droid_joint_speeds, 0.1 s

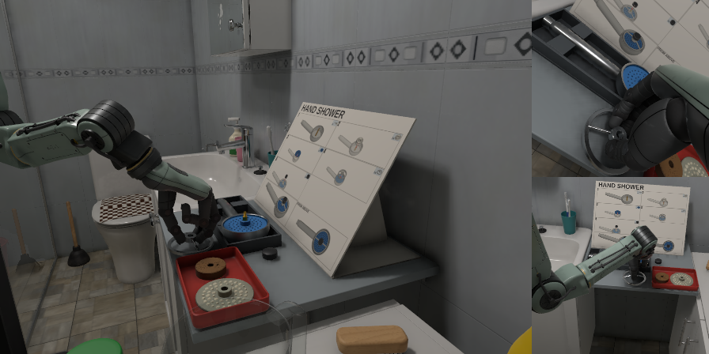R joints 17 3 99 28 -77 -48, 559 -36 33, 0 0 -100, 85 52 0, 15, tips 20 39 148, 31 72 150, 9 75 150, -13 49 71. Torso joints 757. Base. Camera 826 -662 342, -16 95 -28, 99 16 -2

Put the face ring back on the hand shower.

[-0.03, 0.14, 0.42, -0.05, -0.49, 0.28, 0.99, 0.008, 0.010, -0.003, 0.000, 0.000, 0.000, 0.000, 0.000, 0.000, 0.000, 0.009, -0.020, 0.000, 0.000, 0.000, 0.00]
